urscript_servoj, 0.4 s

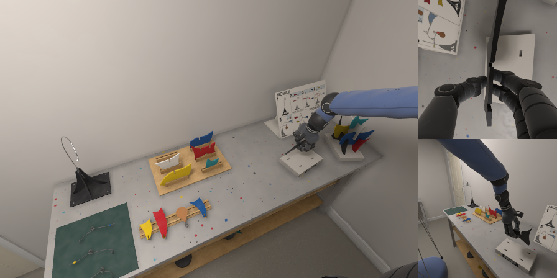R joints 94 69 -126 88 -42 -12 -87, 774 -717 133, 33 -16 -93, -92 -28 -28, 0, tips 0 -10 176, 15 13 177, -15 13 177. Torso joints 900. Base. Head -15 43. Camera 136 -33 921, 70 -18 -69, -26 -97 -1
servoj([1.6433, 1.1969, -2.2016, 1.5286, -0.7408, -0.2182, -1.5179])
rq_move(255)
set_thumb([0.000, -0.010, 0.176])
set_index([0.015, 0.013, 0.177])
set_middle([-0.015, 0.013, 0.177])
set_torso([0.900])
set_base([0.000, 0.000, 0.0000])
set_head([-0.2609, 0.7514])

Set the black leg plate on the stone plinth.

servoj([1.5717, 1.2123, -2.1723, 1.4790, -0.6763, -0.1995, -1.5759])
set_thumb([0.000, 0.012, 0.164])
set_index([0.015, -0.004, 0.170])
set_middle([-0.015, -0.004, 0.170])
set_base([0.000, 0.000, -0.0004])
